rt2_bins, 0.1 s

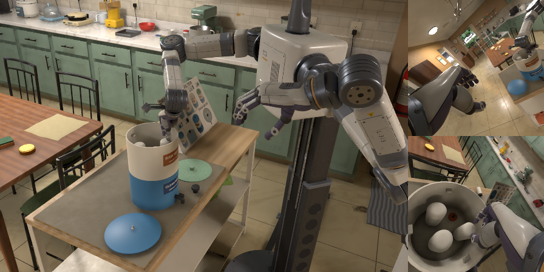R 462 -170 1096, 0 -1 -100, 2 -100 1, 14, tips 10 27 123, 16 69 125, 7 44 70, -10 41 62, -21 40 56. L 395 428 1433, 30 -28 -91, -66 63 -41, 50, tips 15 -14 125, 21 -79 125, 4 -79 125, -13 -80 121, -27 -82 110. Base. Camera 718 1021 1776, -29 -82 -49, -95 31 3

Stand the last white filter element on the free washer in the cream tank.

0 128 126 138 128 128 128 198 129 123 128 128 134 128 128 128 130 128 128 129 128 128 129 128 128 128 128 128 128 123 128 128 128 128 128 128 128 128 128 128 128 128 128 128 128 128 128 128
